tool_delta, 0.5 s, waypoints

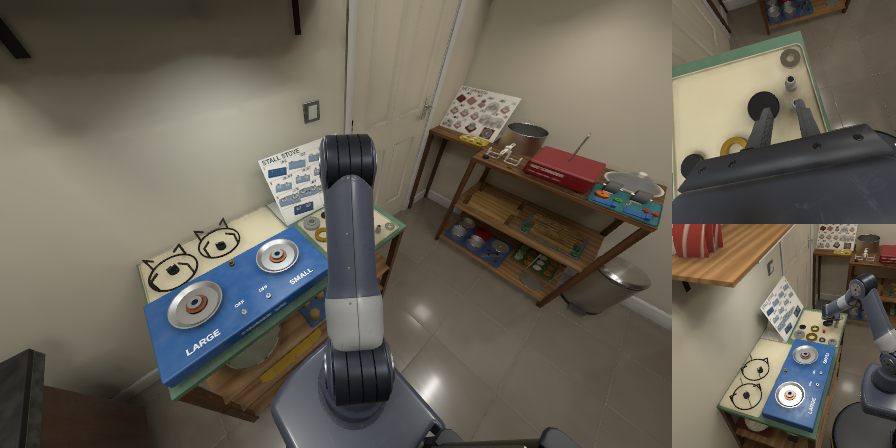R 119 642 648, 53 77 36, 64 -9 -76, 34. Base. Camera 729, 0 71 71, 100 0 0

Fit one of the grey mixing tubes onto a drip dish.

R535520558504511510500 B500500500
